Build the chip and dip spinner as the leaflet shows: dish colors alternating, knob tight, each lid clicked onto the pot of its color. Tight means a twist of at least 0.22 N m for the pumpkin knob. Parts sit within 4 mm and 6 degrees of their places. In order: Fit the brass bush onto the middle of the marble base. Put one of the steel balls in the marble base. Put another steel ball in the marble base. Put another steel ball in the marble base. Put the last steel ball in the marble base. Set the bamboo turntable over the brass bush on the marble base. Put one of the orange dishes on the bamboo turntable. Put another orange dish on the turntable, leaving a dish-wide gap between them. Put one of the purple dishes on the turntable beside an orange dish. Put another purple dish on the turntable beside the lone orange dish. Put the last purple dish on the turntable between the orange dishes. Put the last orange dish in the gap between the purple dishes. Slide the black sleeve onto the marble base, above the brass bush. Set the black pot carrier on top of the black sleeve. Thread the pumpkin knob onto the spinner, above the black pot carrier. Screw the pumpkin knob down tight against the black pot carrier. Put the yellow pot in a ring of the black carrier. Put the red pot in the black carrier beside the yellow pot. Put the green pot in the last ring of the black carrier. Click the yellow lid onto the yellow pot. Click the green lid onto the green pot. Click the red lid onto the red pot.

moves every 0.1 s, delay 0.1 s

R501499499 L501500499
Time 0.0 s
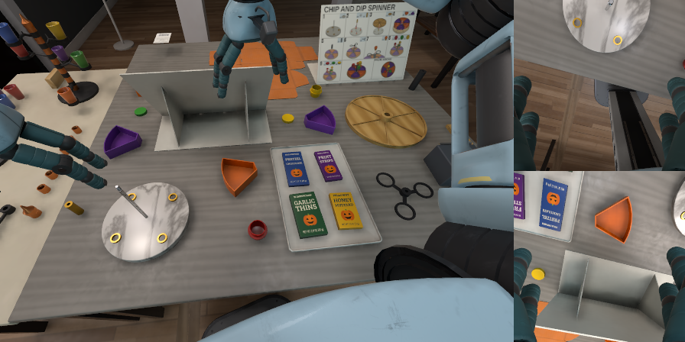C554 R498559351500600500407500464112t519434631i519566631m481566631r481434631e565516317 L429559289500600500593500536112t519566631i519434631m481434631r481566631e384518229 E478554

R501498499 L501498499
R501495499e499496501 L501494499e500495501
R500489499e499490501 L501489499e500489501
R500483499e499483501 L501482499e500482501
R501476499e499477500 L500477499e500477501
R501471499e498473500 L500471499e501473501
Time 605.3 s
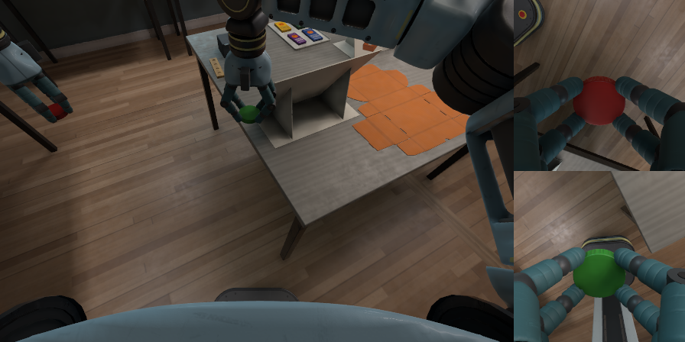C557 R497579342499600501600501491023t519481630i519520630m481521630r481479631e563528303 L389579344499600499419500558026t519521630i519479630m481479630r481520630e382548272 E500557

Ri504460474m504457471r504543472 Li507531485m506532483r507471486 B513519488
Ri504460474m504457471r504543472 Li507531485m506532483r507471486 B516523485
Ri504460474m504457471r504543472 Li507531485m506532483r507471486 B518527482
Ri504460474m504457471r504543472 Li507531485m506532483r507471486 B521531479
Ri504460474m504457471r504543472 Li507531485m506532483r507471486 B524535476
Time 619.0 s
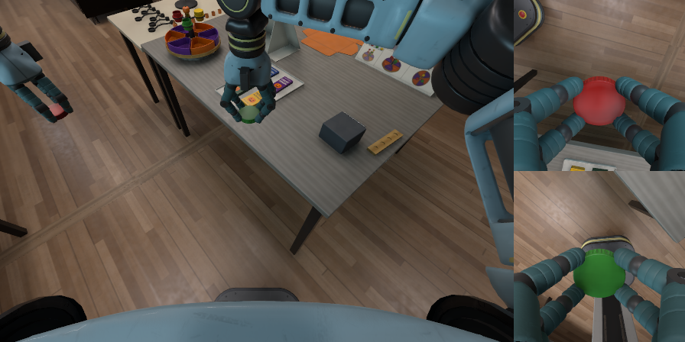C557 R497580342499600501600501491023t519481630i519520630m481521630r481479631e563528302 L389580345499600499419500558026t519521630i519479630m481479630r481520630e383548271 E500557

Ri506461476m506457470r506544470 Li507531485m507531484r507470485 B527516497
Ri506461476m506457470r506544470 Li507531485m507531484r507470485 B530518497
Ri506461476m506457470r506544470 Li507531485m507531484r507470485 B534519496
Ri506461476m506457470r506544470 Li507531485m507531484r507470485 B537521495
Ri506461476m506457470r506544470 Li507531485m507531484r507470485 B540523495
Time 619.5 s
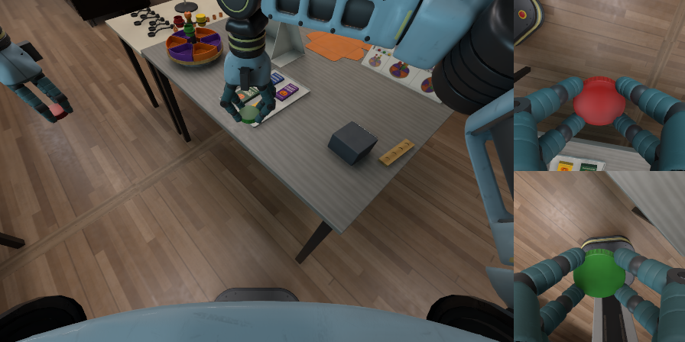C557 R497580342499600501600501491023t519481630i519520630m481521630r481479631e564528301 L389580344499600499419500558026t519521630i519479630m481479630r481520630e384548270 E500557

Ri506461476m506457470r506544470 Li507531485m507531485r507470485 B542524495
Ri506461476m506457470r506544470 Li507531485m507531485r507470485 B545526495
Ri507461476m506457470r506544470 Li507531485m507531485r507470485 B548528494
Ri507461476m506457470r506544470 Li507531485m507531484r507470485 B551529494
Ri507461476m506457470r506544470 Li507531485m507531484r507470485 B553530494
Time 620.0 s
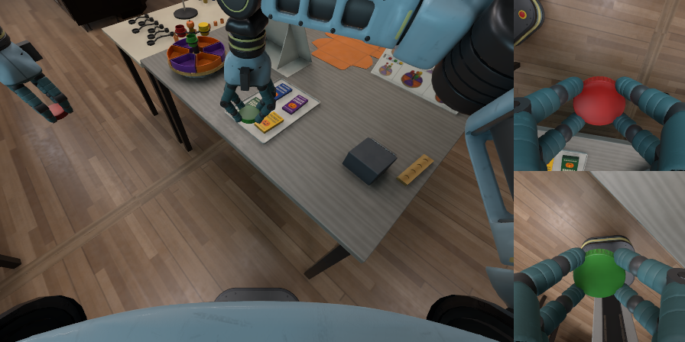C557 R497580342499600501600501491023t519481630i519520630m481521630r481479631e564528300 L389580344499600499419500558026t519521630i519479630m481479630r481520630e384548269 E500557

Ri507461476m506457470r506544470 Li507531485m507531484r507470485 B555531494
Ri507461476m506457470r506544470 Li507531485m507531484r507470485 B557533493
Ri507461476m506457470r506544470 Li507531485m507531484r507470485 B559533493
Ri507461476m506457470r506544470 Li507531485m507531484r507470485 B560534493
Ri507461476m506457470r506544470 Li507531485m507531484r507470485 B561535493
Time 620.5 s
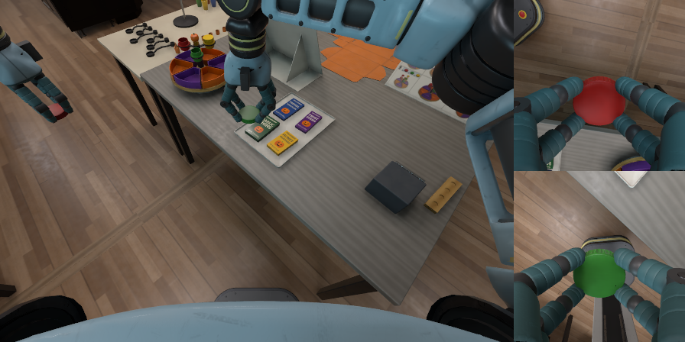C557 R497580342499600501600501491023t519481630i519520630m481521630r481479631e565528299 L389580344499600499419500558026t519521630i519479630m481479630r481520630e384548269 E500557

Ri507461476m506457470r506544470 Li507531485m507531484r507470485 B561536492
Ri507461476m506457470r506544470 Li507531485m507531484r507470485 B562535492
Ri507461476m506457470r506544469 Li507531485m507531484r507470485 B563535492
Ri507461476m506457470r506544469 Li507531485m507531484r507470485 B563536493
Ri507461476m506457470r506544469 Li507531485m507531484r507470485 B562536493
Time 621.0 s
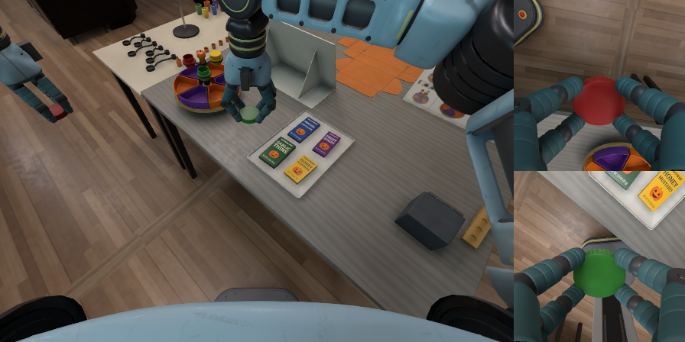C557 R497580342499600501600501491023t519481630i519520630m481521630r481479631e565528299 L389580344499600499419500558026t519521630i519479630m481479630r481520630e384548268 E500557

Ri507461476m506457470r506544469 Li507531485m507531484r507470485 B562535493
Ri507461476m506457470r506544469 Li507531485m507531484r507470485 B562535492
Ri507461476m506457470r506544469 Li507531485m507531484r507470485 B561535492
Ri507461476m506457470r506544469 Li507531485m507531484r507470485 B559534493
Ri507461476m506457470r506544469 Li507531485m507531484r507470485 B558533494
